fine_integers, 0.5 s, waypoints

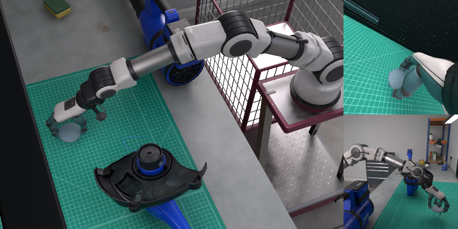R 203 -947 62, -1 -2 -100, -27 -96 2, 64, tips 15 7 124, 24 86 125, 6 86 125, -10 42 56. Camera 1109 -1027 1353, -54 25 -81, 37 93 4
20304,-94671,6237,30874,-4310,-76,6359,1517,723,12439,2386,8578,12523,604,8587,12517,-1006,4194,5633

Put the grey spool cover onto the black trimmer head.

24687,-91253,15040,30856,-4446,-52,4880,1512,1648,12424,2378,8005,12515,603,8214,12457,-1004,4224,5564
